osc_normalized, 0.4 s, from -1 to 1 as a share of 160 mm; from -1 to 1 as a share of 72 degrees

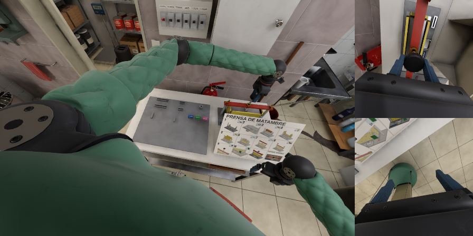R 411 -305 162, 0 0 -100, 0 -100 0, 110. L 835 -137 239, 0 0 -100, -96 -30 1, 47. Base. Head 29 57. Camera 125 28 856, 47 26 -84, 48 -88 -1

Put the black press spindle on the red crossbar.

[0.000, 0.000, 0.000, 0.000, 0.000, 0.000, -1.00, 0.005, 0.004, -0.079, 0.000, 0.000, 0.000, 0.33, 0.000, 0.000, 0.000, 0.000, 0.000]
